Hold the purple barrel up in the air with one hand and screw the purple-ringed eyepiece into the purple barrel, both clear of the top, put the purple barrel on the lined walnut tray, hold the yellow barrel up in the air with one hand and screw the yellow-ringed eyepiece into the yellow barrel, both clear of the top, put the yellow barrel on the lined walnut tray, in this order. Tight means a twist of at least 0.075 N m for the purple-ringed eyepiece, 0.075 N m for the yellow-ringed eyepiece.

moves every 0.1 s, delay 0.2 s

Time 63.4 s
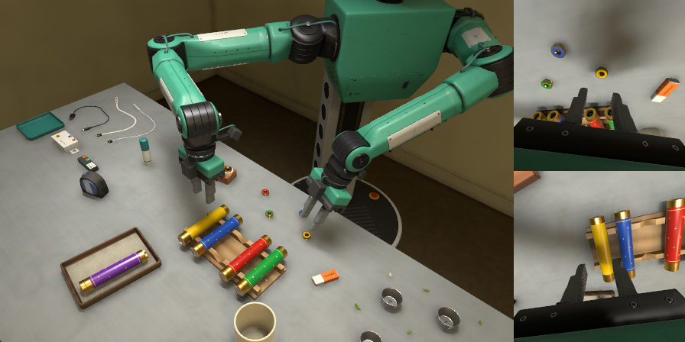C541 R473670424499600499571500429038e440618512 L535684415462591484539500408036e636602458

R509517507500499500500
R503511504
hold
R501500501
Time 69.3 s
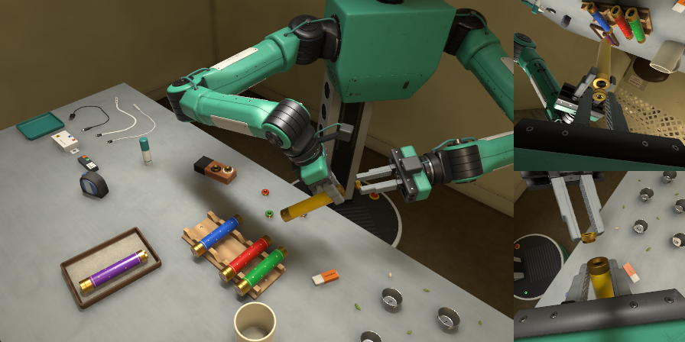C541 R548649404557582498497500400029e460630474 L557642404403521489516528405020e688643461

L491499499500500500505
L491501499
R501498501 L492502500
L494502501
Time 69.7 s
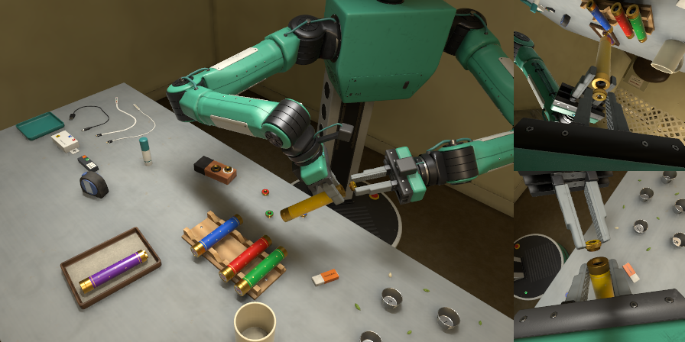C541 R548649404557582498497500400029e460630474 L554642403403521489516528405021e685642460

L495502501
L496502501
L497502502
hold
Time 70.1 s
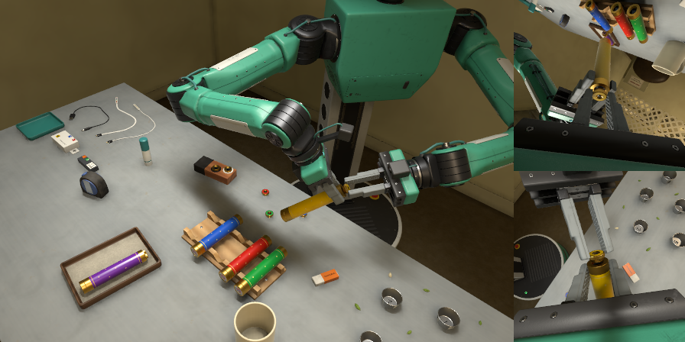C541 R548648404557582498497500400029e460630474 L551644403403521489516528405021e682643459

L500500502499501500500
L500500502493504500500
L500500502488508500500
L500500502486510501500
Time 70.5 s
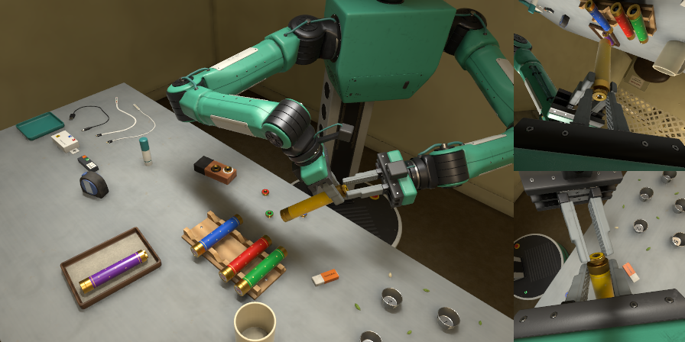C541 R548649404557582498497500400029e460630474 L550644403403521490515526405021e681644459

L500499501485511501500
L500499502485511500500
L500499502485510500500
L500500502485510501500
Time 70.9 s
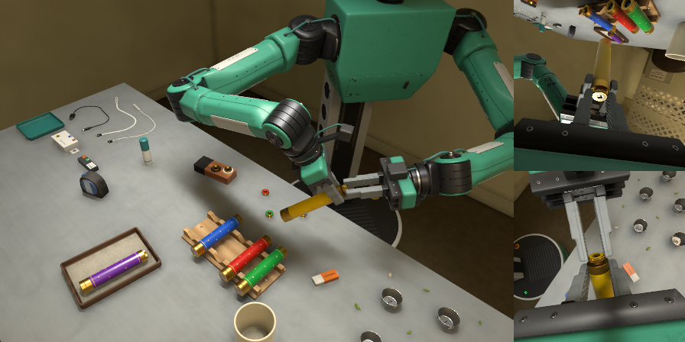C541 R548649404557582498496500400029e460630474 L550644403402519501500505400021e676649460

L500500502485510501500
L500500502485511501500
L500500502485511500500
L500500502485510500500
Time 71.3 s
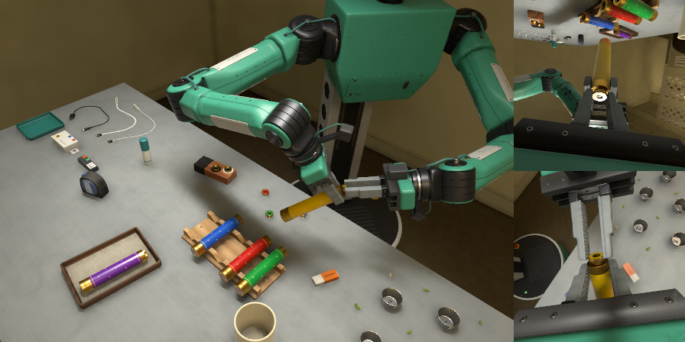C541 R548649404557582498497500400029e460630474 L550644403403519512485482403021e670651460

L500500502484510500500
L500500502484510500500
L500500502485510501500
L500500502485511501500
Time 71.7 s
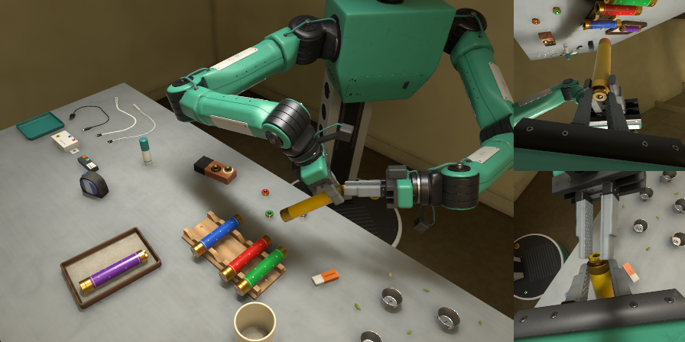C541 R548649404557582498497500400029e460630474 L550644403405523522470460413021e665649459

L500500502485511500500
L500500502485510500500
L500500502485510500500
L501500502485510500500
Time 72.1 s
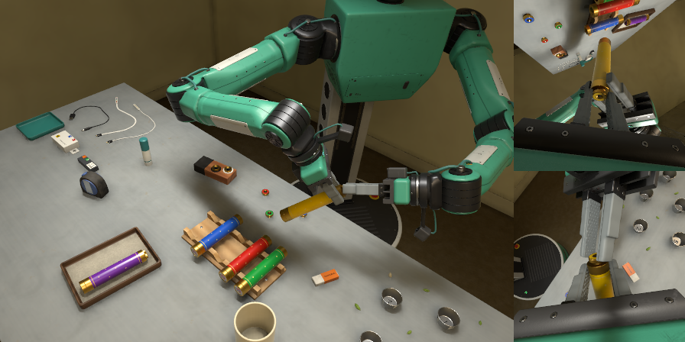C541 R548649404557582498497500400029e460630474 L550644403409528532458442430021e659645458

L500500501485510500500
L500500501484511500500
L500500502484510500500
L501500502485510500500
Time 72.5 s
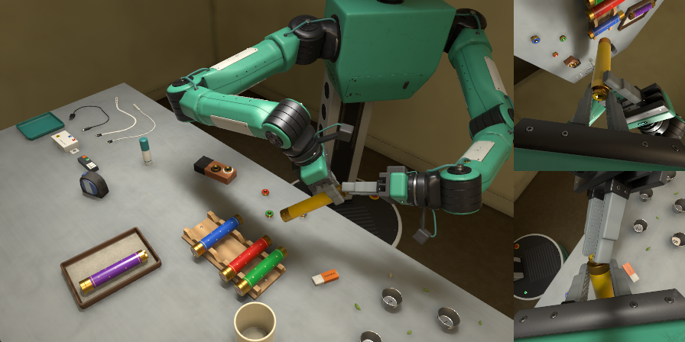C541 R548649404557582498497500400029e460630474 L550644403415536538449429452021e653639457

L501500502485510501500
L500500501485510501500
L500500501485510500500
L501500502484510500500
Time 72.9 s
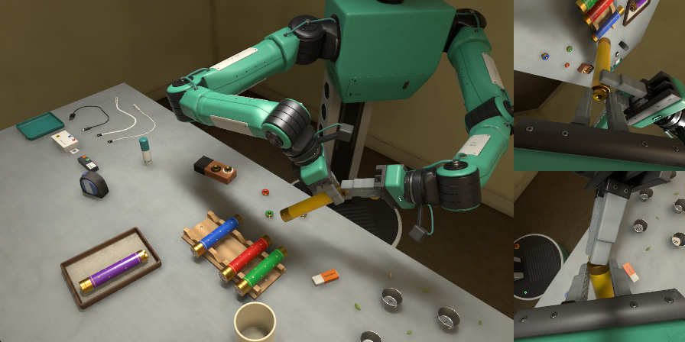C541 R548649404557582498497500400029e460630474 L550644404421544542444420478020e648634456

L501500502484510500500
L501500502485510500500
L501500501486510500500
L500500501491506500500
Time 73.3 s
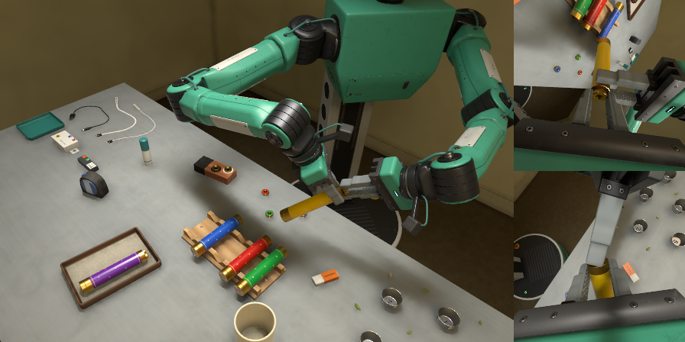C541 R548649404557582498497500400029e460630474 L550645404428554543443418506020e644628456

hold
hold
L501500502500500500510
hold
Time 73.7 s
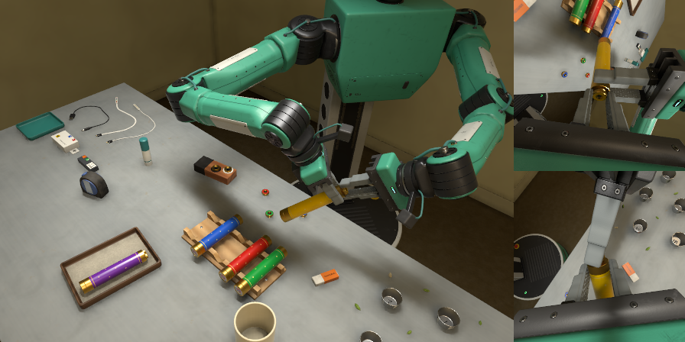C541 R548649404557582498497500400029e460630474 L550645403431558543444419519020e642626456

hold
hold
L501499501500498500500
L501499501501493501500
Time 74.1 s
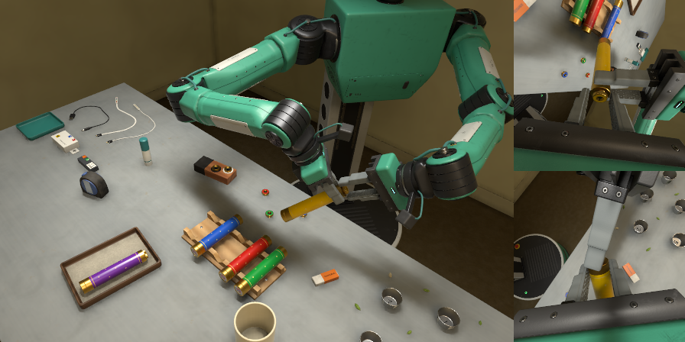C541 R548648404557582498497500400029e460630474 L550645404431558543444419519031e642626456

L502498502501488501500
L502498501502485501500
L501498501503484501500
L501499501503484501500
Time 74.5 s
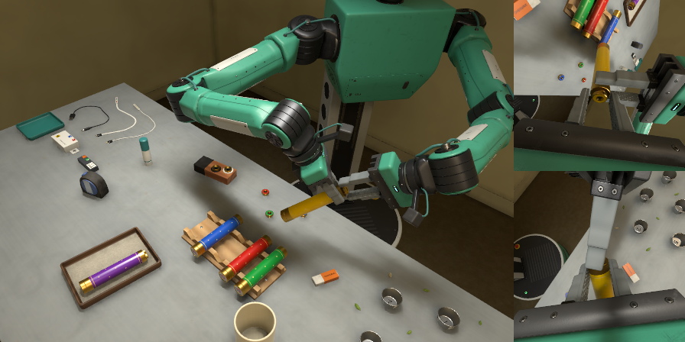C541 R548648404557582498497500400029e460630474 L550645403425557534443419510030e649630455

L501499501502485500500
L501498501503485499500
L501498501503485499500
L501499501503485499500
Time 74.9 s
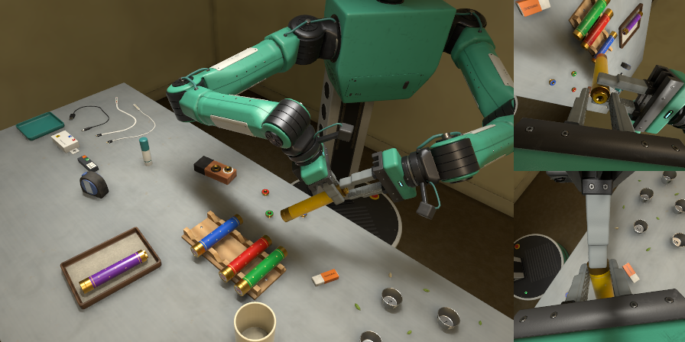C541 R548648404557582498497500400029e460630474 L550645403419556518442419493030e660635455

L502499501506484498500
L502498501517481498500
L501499501528478499500
L500499502534477499500
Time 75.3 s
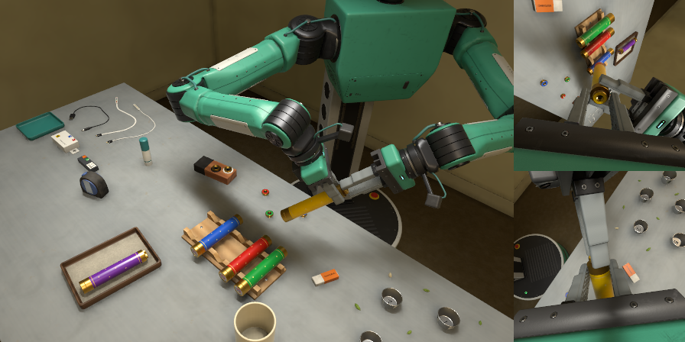C541 R548648404557582498497500400029e460630474 L550645403418557503445422471030e668635456

L501498501536476499500e500492499
L501498501536475499500
L501499501536474499500
L501500502536474499500
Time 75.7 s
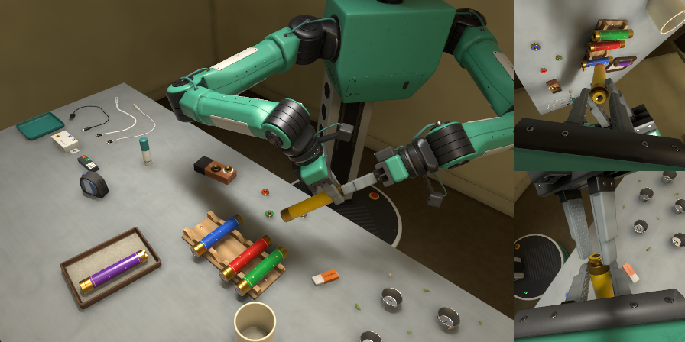C541 R548648404557582498497500400029e460630474 L550645403418557503464452420030e669632455

L501499502536475499500
L501498502536475499500
L501499501536474499500
L501499501536474499500
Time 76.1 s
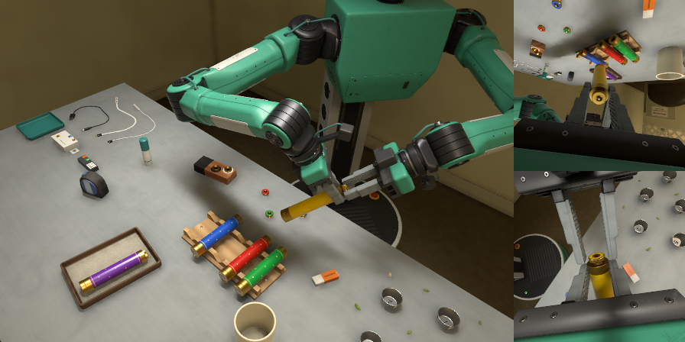C541 R548648404557582498497500400029e460630474 L550645403418557503496498400030e670629455

L501498502536475499500
L501498502536475499500
L501499501536475499500
L501499501536475499500
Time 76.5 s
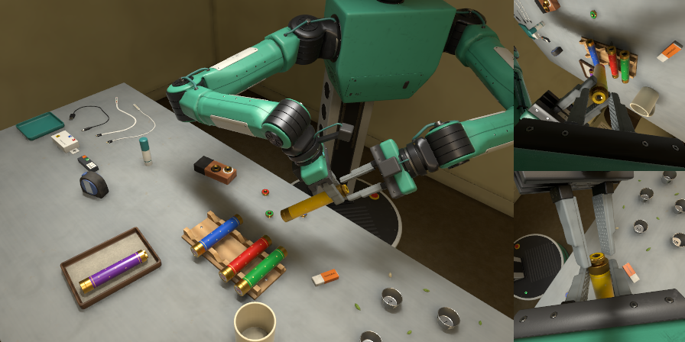C541 R548648404557582498497500400029e460630474 L550645403418557502537556426030e671625454

L501499502536474499500
L501499502536474499500e500486499
L501498501536475499500
L501498501536475499500
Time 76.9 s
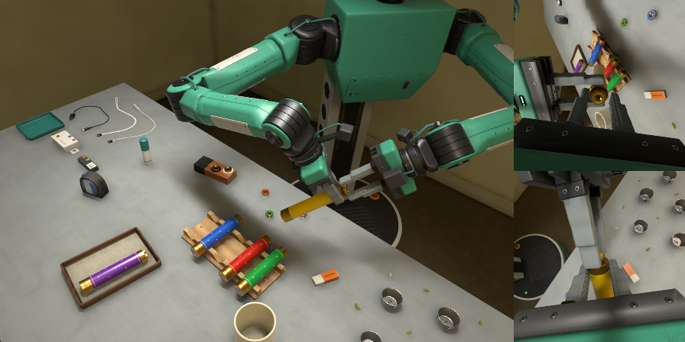C541 R548648404557582498497500400029e460630474 L550645403418557502556581485030e672621454

L501499502537475499500
L502499501536475499500
L501499501536475498500
L501498502536475498500
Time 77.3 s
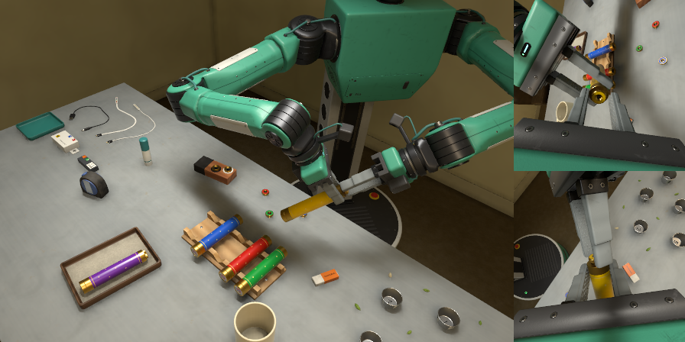C541 R548648404557582498497500400029e460630474 L550645403418557503550570551030e673615454

L501498502534476499496
L501499501521485500500
L501500501507495500496
hold
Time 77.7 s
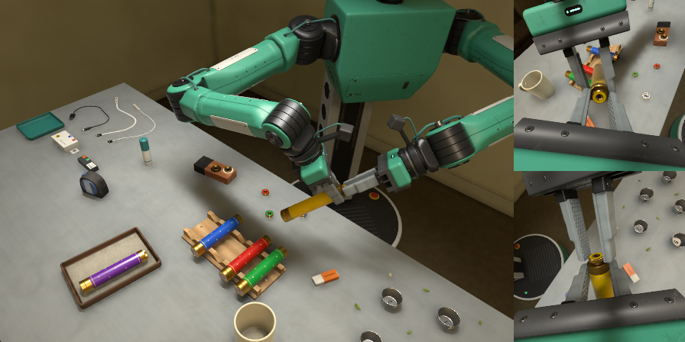C541 R548648404557582498497500400029e460630474 L550645403418557502525531592026e672609454

L501498502500500500496
hold
L501498502499500500496
hold
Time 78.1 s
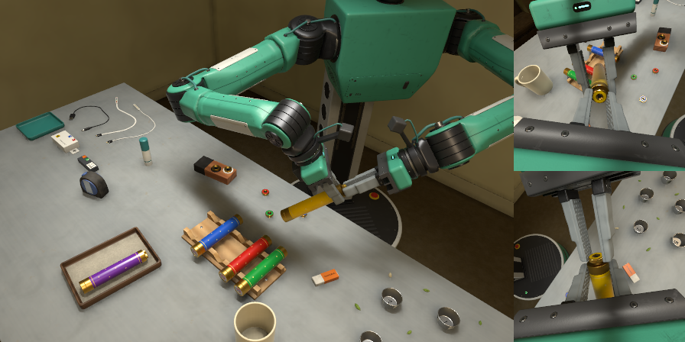C541 R548648404557582498497500400029e460630474 L550645403418557502523529593021e672608454

L501499501500500500496
hold
L501499502497503500500
L501498502481514501500
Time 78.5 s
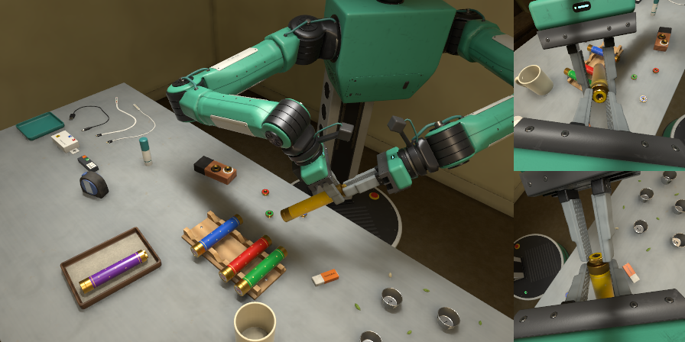C541 R548648404557582498497500400029e460630474 L550645403418557502523529593021e672608454

L501498502464525501500
L501499502457530502500
L501499502456531502500
L501499502456531502500
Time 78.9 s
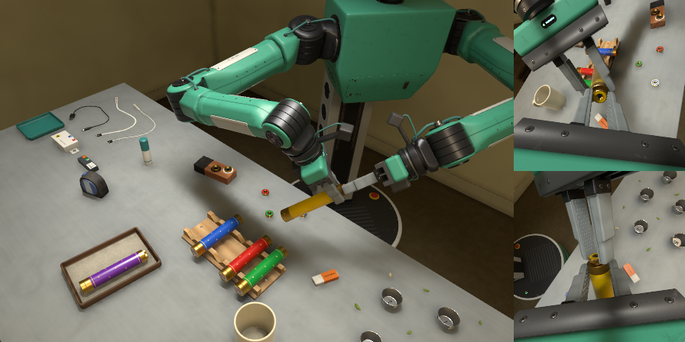C541 R548648404557582498497500400029e460630474 L550645403418558502544560567021e672611454

L501499502456531502500
L501499502456531502500
L501499502456531502500
L501499502456531501500
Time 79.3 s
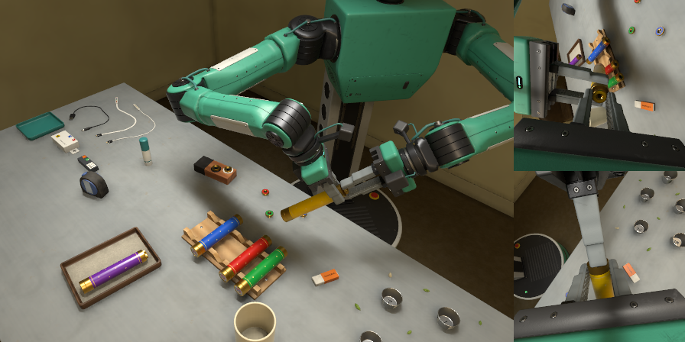C541 R548649404557582498497500400029e460630474 L550645403418557502557582491021e672618454

L501499502456531501500
L502499502456531502500
L502500502456531502500
L502500501456532501500
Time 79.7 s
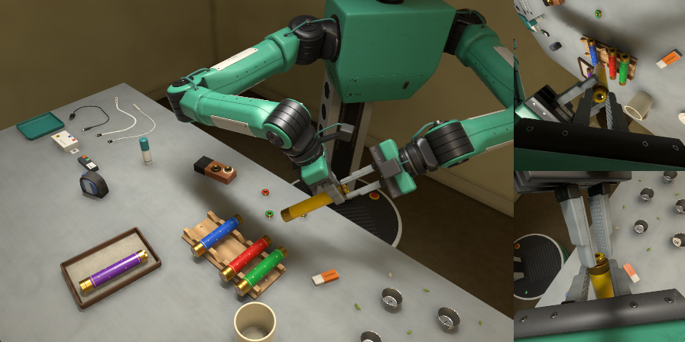C541 R548649404557582498497500400029e460630474 L550644403418558502534550420021e671624454

L502500501456531501500
L502500501456531501500
L502500501456531501500
L502499501456531501500
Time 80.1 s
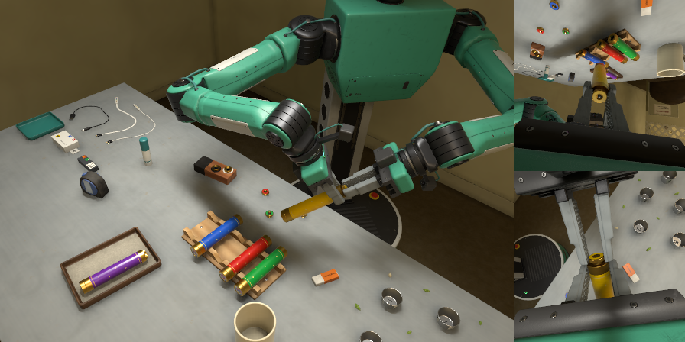C541 R548649404557582498497500400029e460630474 L550645403418557502488486402021e670630455

L502499501456531501500
L502499500456531502500
L502499500456531502500
L502499500455530501500
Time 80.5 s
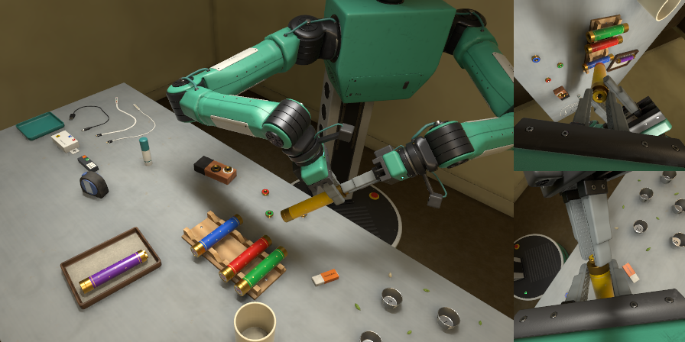C541 R548649404557582498497500400029e460630474 L550645403418557503450431447021e669633455

L502499500455530502500
L501499500456531502500
L501499500459528501510
L501499500474517501509
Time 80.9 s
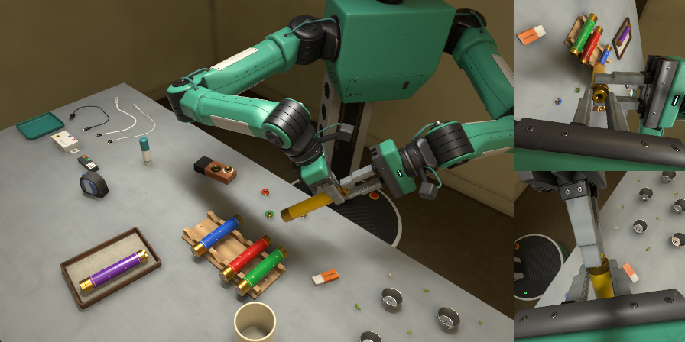C541 R548649404557582498496500400029e460630474 L550645403418557503446420527021e668637456

hold
L501498502499501500500
hold
hold
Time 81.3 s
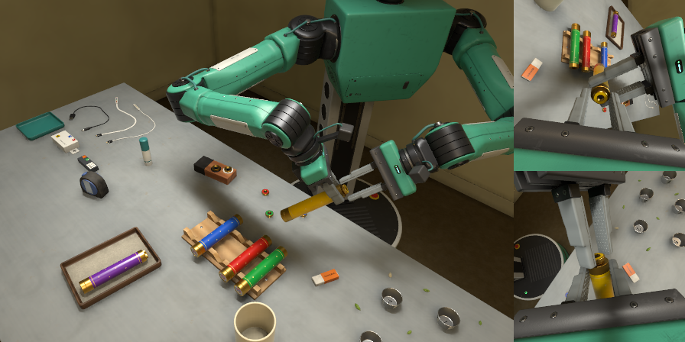C541 R548648404557582498497500400029e460630474 L550645403418557502456434561030e667638456

L501499501
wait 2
L501499502518487500500
L501499502537473499500
L501498501544469498500
L501498501544469499500
